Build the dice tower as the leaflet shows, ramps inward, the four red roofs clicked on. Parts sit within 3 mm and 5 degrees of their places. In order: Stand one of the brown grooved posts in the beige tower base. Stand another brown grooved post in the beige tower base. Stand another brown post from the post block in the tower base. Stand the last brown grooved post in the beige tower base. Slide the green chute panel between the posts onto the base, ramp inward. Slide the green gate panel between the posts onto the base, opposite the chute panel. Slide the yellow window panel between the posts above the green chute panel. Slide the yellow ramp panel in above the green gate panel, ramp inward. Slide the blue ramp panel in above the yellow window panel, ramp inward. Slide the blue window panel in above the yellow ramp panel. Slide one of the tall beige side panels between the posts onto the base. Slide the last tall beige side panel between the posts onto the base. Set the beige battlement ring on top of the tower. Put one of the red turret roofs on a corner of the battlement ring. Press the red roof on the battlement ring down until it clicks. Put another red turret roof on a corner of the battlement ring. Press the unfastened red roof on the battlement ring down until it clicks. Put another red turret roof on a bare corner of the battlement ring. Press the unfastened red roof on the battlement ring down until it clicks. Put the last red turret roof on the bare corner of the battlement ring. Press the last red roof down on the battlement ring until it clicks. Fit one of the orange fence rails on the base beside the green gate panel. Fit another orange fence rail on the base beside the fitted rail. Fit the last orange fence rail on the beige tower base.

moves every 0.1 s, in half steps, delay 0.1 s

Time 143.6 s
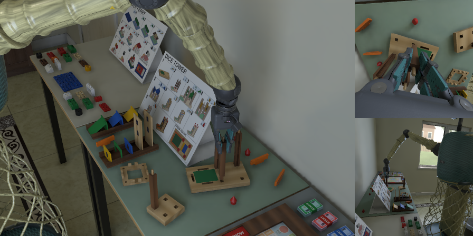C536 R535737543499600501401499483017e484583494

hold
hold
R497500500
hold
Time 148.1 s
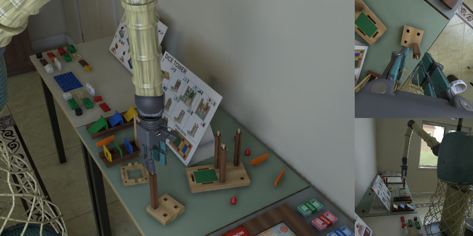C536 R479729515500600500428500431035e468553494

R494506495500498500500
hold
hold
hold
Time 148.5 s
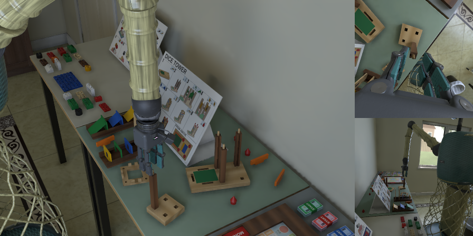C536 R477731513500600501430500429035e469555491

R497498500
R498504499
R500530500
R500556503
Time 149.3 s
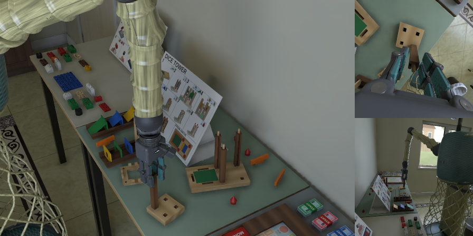C536 R477745513500600501430500429035e473571477

hold
hold
hold
hold
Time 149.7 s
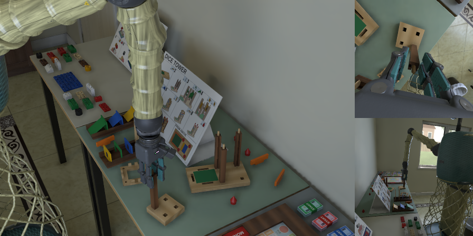C536 R477745513500600501430500429035e473573475

hold
R501502498
hold
R501504498
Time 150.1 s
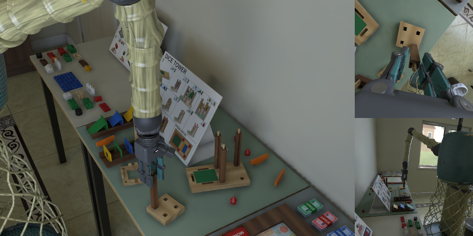C536 R477745514500600500430500429035e473573475

R499500502
hold
R496496502500500500466
hold
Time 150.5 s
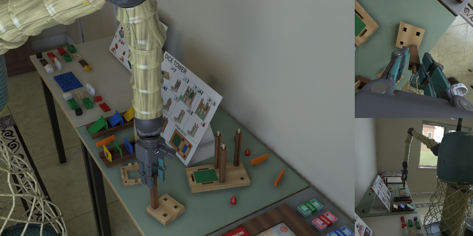C536 R477745514500600501430500429035e474573475

R499500502
hold
hold
hold
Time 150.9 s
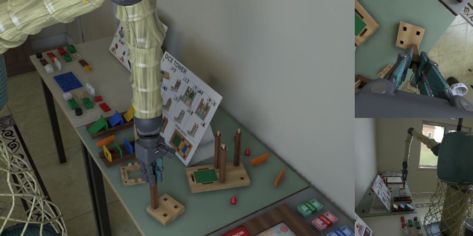C536 R477745514500600501430500429017e474573476

R500494500
R500482500
R499470502e491462528
R498462503e490454537
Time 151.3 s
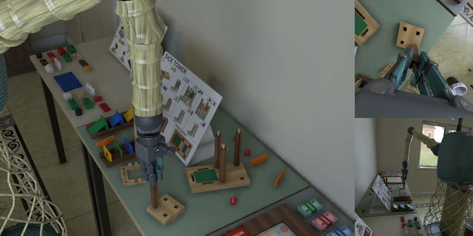C536 R477742514500600501430500429017e473570477

R509464494498498499500e493452557
R529474477498494499500e504452600
R541484475499492502500e512464616
R542490491499490502500e508482570
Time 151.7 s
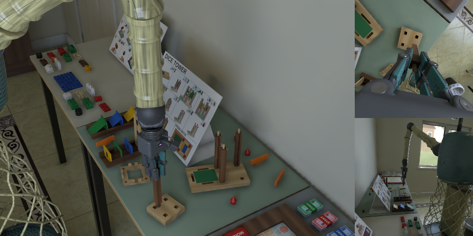C536 R480736511501600500431501428017e472560491

R537492497498490499500e494500481
R531492495501492498500e487506433
R531492495501492498500e488508442
R534494501500492500500e492510454
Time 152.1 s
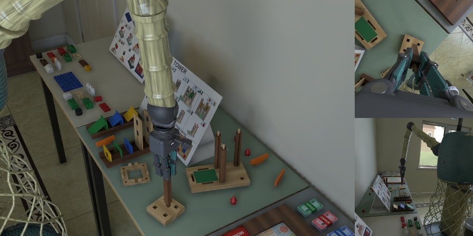C536 R488734510500600500436500423017e471559492

R562492513500482500500e489526427
R595486526500470500500e490548403
R615486533500462500500
R623490539501456498500
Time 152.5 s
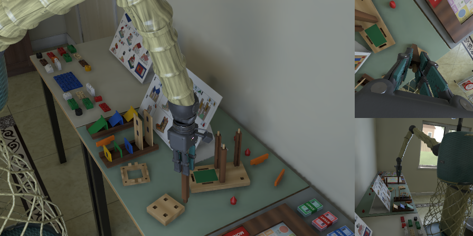C536 R506732513499600500451500413017e469565475

R625496550500454497500
R619496558500456497500
R603498559500460497500
R586498558500464497500
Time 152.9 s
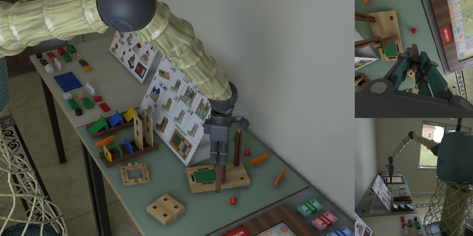C536 R530731522499600500479500402017e474582466

R574502562500468497500e536550542
R563508566501472498500e537542555
R552512568500474497500
R533514567500480497500
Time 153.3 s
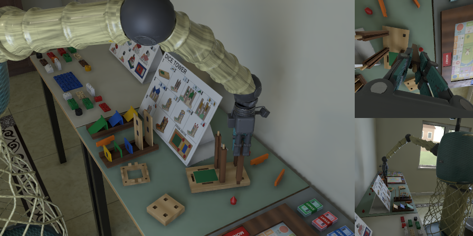C536 R550733535499600500506500400017e481592476

R512518558500484497500
R496520542
R491520526501494498500
hold
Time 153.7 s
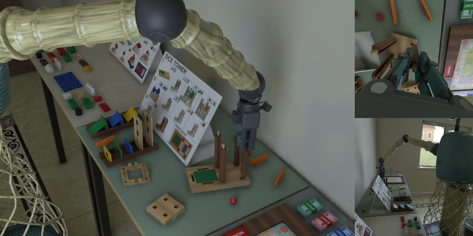C536 R554737545500600500515500401017e486595487

hold
hold
hold
hold
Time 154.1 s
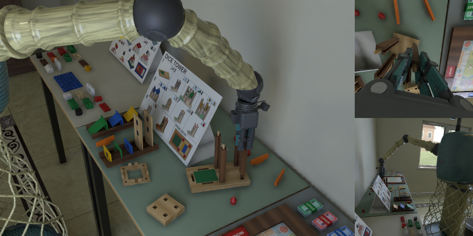C536 R553737546500600500517500401017e487597488

hold
R505508494
R507508490
R507508490
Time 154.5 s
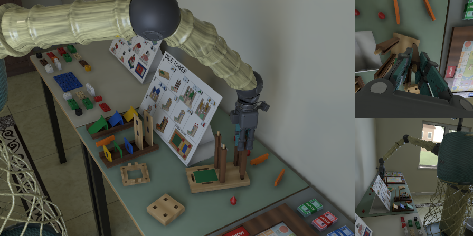C536 R553738546500600500517500401017e487599487

hold
hold
hold
hold
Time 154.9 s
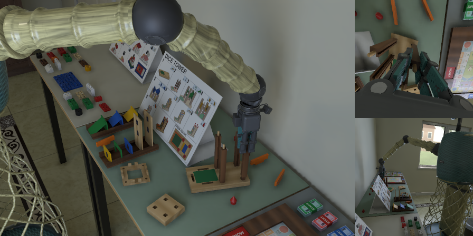C536 R554739545499600501516501401017e487599486

R495500504
R495506504
R496510502
R497514500500500500500
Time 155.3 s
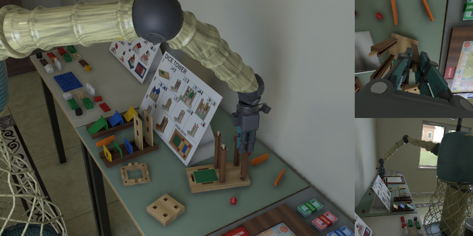C536 R554739545500600500517500401017e487599487

R498520499
R500524497
R505504496500500500500
R502504497502500501500
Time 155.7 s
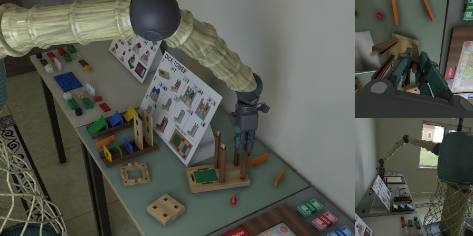C536 R553739546501600500517499401018e488600488

hold
hold
hold
hold
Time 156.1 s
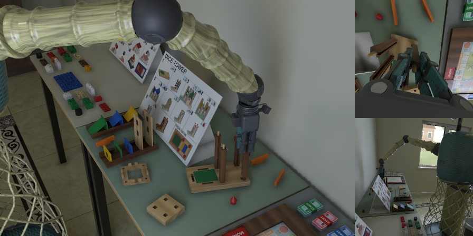C536 R554740545501600500517500401017e487599487

hold
R497506498
R497510498
R498516499
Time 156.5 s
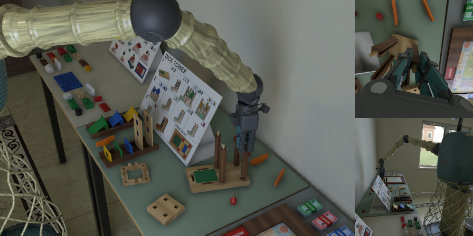C536 R553740546501600500517500401017e488599487

R498520499
R498524499
R501502498
R501498498
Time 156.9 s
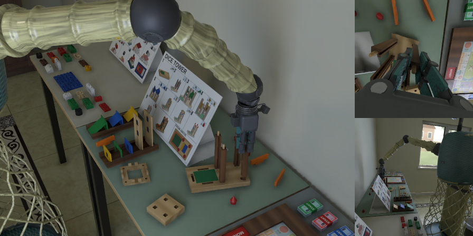C536 R553740546501600500517500401018e488600488

hold
hold
hold
hold
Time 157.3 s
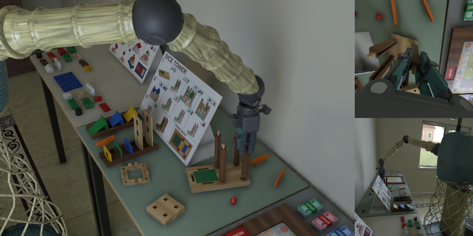C536 R554740545500600501517501401017e487600487

R495498504
R493502502
R493506502
R493512502
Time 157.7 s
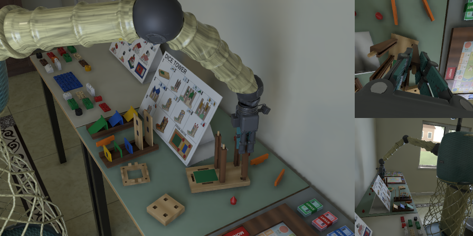C536 R553740545501600500517500401017e487599488

R496516502499500502500
R497520500
R497524498
R505504496502500501500
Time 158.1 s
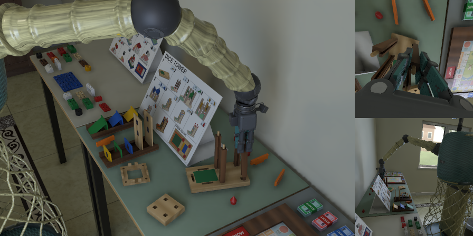C536 R553740547502600498517498401018e488599490

R505504494
hold
hold
hold
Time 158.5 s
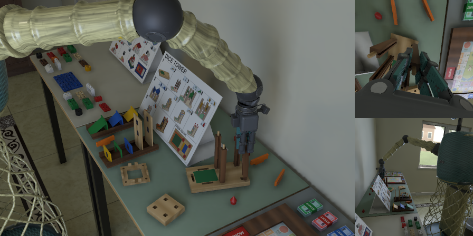C536 R553741546501600499517499401018e488599489

hold
R498490499502500504500
R500480497
R501484496
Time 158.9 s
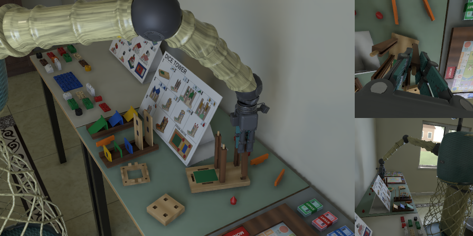C536 R553739546501600500517499401017e488599488

hold
R498496503
hold
hold
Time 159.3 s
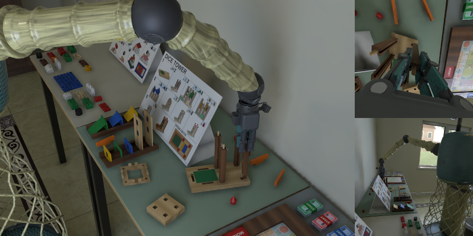C536 R554738545500600500517500401017e487599486

hold
R495496504
R494496505
R494494505
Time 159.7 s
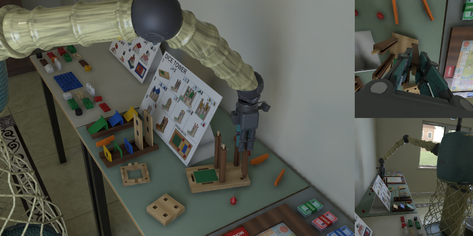C536 R553737546500600500517500401017e487598487

R494494505
hold
hold
hold
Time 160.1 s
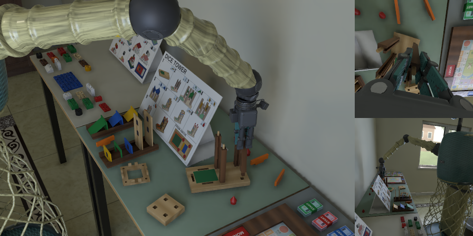C536 R552736547500600500517500401017e487597487

hold
R498502499
R496500502502500501500
R494500505
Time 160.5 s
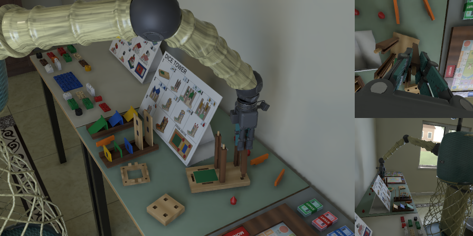C536 R552737546500600500517500401017e487598486

R494500505500500503500
R494500505500500503500
R496500505502500504500
R498502503
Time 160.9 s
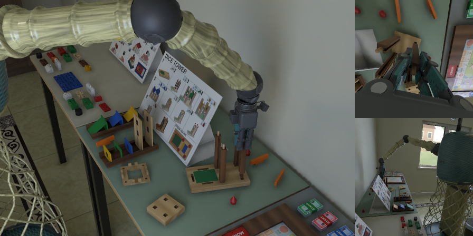C536 R552738547498600501517501401017e487599486

R497506500
R498510499
R501510498
R501510498
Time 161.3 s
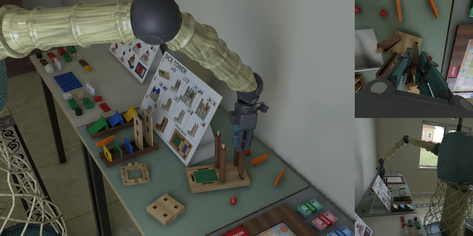C536 R551739547497600501517502401017e487600486

R499508502
R498508503
R496512502
R497516500
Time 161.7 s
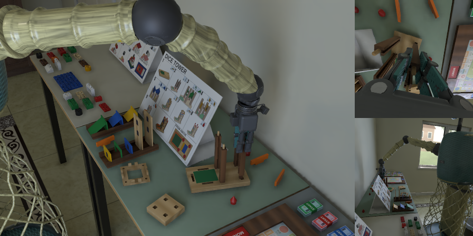C536 R552741547497600501517501401017e488601487

R497520500
R503502500500500500500
R500502500
hold
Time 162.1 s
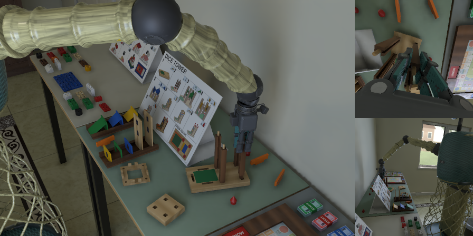C536 R552741547498600501517501401018e488601488

R494502501
hold
hold
R497500500
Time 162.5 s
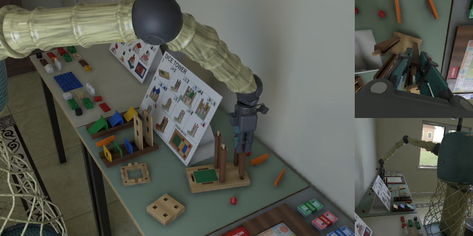C536 R552741547498600501517501401017e488601488

R497488498502500501500
R498478499
R499480502
hold
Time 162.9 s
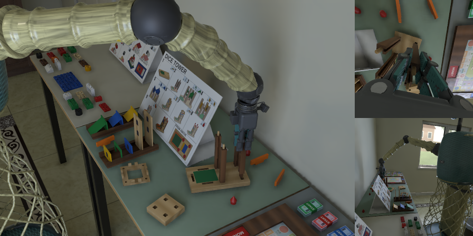C536 R552738547498600502517502401017e487600486

hold
hold
hold
hold
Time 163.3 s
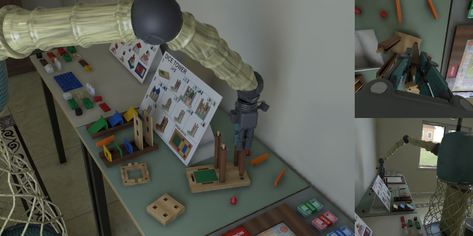C536 R552738547498600501517502401017e487599486

R500498500
hold
hold
hold
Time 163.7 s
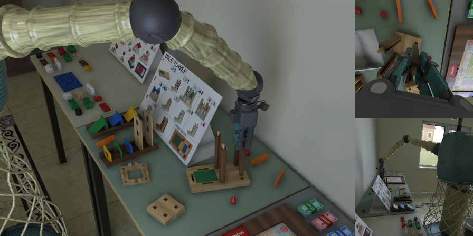C536 R552737547498600501517502401017e487600486

R500500497
R500502497
R502504497502500501500
R504504495
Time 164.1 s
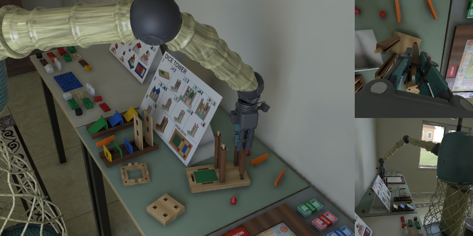C536 R552738547498600501517502401017e487600485

R504504495503500500500
R501506498
R500508500
R500508503
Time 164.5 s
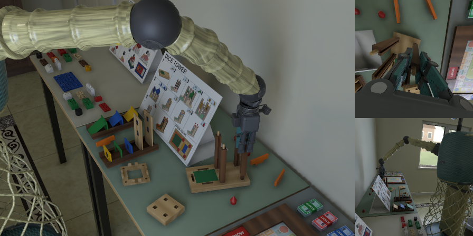C536 R553740545497600503517503401017e487602484

R499508502
R497508500
R497510500
R499508502
